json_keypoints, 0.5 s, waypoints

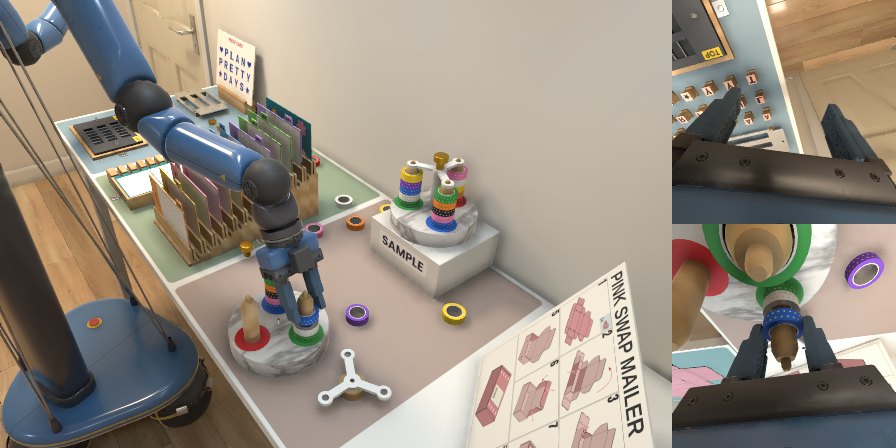R -8 -824 956, -12 -39 -91, 96 -30 0, 42. L 512 331 1049, 9 3 -100, 70 71 8, 94. Base. Camera -501 -1193 1573, 69 43 -58, 54 -84 1
{"right": {"points": [6.8, -777.6, 1065.7, -37.2, -815.2, 956.1, 22.0, -833.6, 956.2]}, "left": {"points": [501.6, 328.5, 1168.6, 551.9, 371.8, 1053.5, 471.8, 291.2, 1044.6]}, "base": [0.0, 0.0, 0.000]}

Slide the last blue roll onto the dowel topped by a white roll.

{"right": {"points": [6.9, -777.3, 1055.3, -42.7, -813.4, 945.8, 27.9, -835.3, 945.9]}, "left": {"points": [502.3, 329.7, 1168.1, 552.1, 372.5, 1052.6, 472.0, 291.8, 1044.4]}, "base": [-0.2, -0.4, 0.000]}
